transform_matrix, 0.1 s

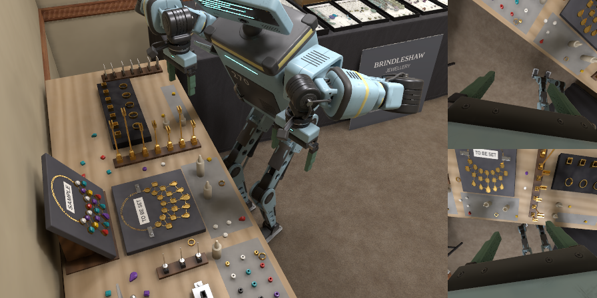R 446 17 342, 0 0 -100, -3 -100 0, 94. L 382 428 290, 0 0 -100, 0 -100 0, 110. Base. Camera 1048 871 1033, -50 -54 -68, -74 67 2
right matrix: 1.000 -0.031 0.000 0.446 -0.031 -1.000 0.000 0.017 0.000 0.000 -1.000 0.342; gripper: 0.094
left matrix: 1.000 0.001 0.001 0.382 0.001 -1.000 0.000 0.428 0.001 0.000 -1.000 0.290; gripper: 0.110
base: 0.000 0.000 0.000

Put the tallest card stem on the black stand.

right matrix: 0.994 -0.109 0.000 0.481 -0.109 -0.994 0.000 -0.014 0.000 0.000 -1.000 0.328; gripper: 0.054
left matrix: 1.000 0.001 0.000 0.382 0.001 -1.000 0.000 0.428 0.000 0.000 -1.000 0.290
